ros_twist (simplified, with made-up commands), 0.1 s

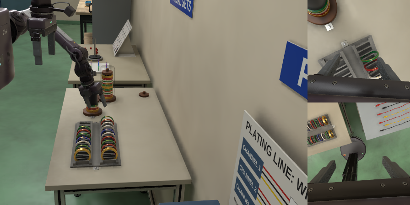R 348 -141 548, 0 0 -100, 0 -100 0, 110. L 374 483 115, 31 11 -95, 92 -29 26, 86. Base. Camera 736 -1193 858, -4 92 -39, 100 6 5

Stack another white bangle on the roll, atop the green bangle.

right_twist: {linear: {x: 0.000, y: 0.000, z: 0.000}, angular: {x: 0.00, y: 0.00, z: 0.00}}
right_gripper: {position: 0.110}
left_twist: {linear: {x: 0.088, y: -0.105, z: -0.007}, angular: {x: -0.55, y: 0.27, z: 0.39}}
left_gripper: {position: 0.086}
cmd_vel: {linear: {x: 0.000, y: 0.000}, angular: {z: 0.00}}
